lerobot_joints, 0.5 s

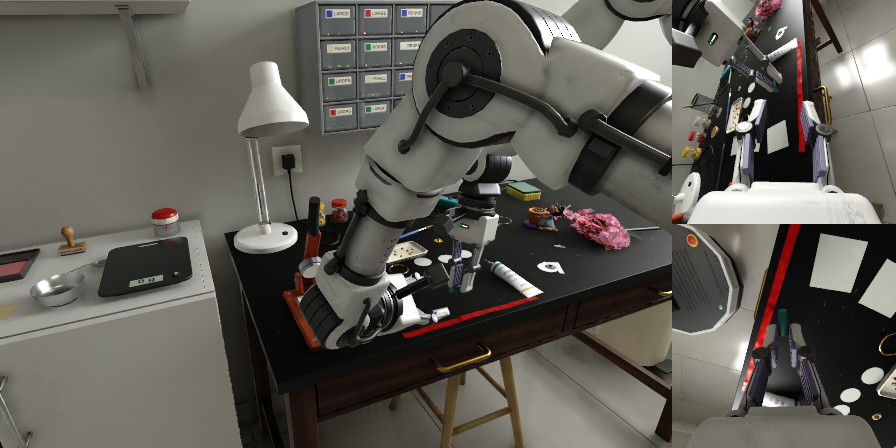R joints 137 -9 108 36 -30 -105, 536 -158 65, 3 19 -98, 98 -17 0, 12. L joints 120 -11 94 83 -77 159, 535 -27 100, -16 -92 -35, -63 37 -68, 40. Torso joints 530. Camera 310 498 467, 57 -73 -39, -80 -60 -4
{"right_j1.pos": 136.6, "right_j2.pos": -9.3, "right_j3.pos": 107.9, "right_j4.pos": 36.2, "right_j5.pos": -30.0, "right_j6.pos": -105.3, "right_grip.pos": 12, "left_j1.pos": 119.7, "left_j2.pos": -11.2, "left_j3.pos": 94.3, "left_j4.pos": 83.3, "left_j5.pos": -76.6, "left_j6.pos": 158.8, "left_grip.pos": 42, "t1.pos": 529.7}

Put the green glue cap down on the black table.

{"right_j1.pos": 130.1, "right_j2.pos": -8.8, "right_j3.pos": 101.1, "right_j4.pos": 8.5, "right_j5.pos": -29.1, "right_j6.pos": -80.7, "right_grip.pos": 10, "left_j1.pos": 120.0, "left_j2.pos": -9.9, "left_j3.pos": 94.2, "left_j4.pos": 81.8, "left_j5.pos": -76.6, "left_j6.pos": 159.2, "left_grip.pos": 42, "t1.pos": 529.7}
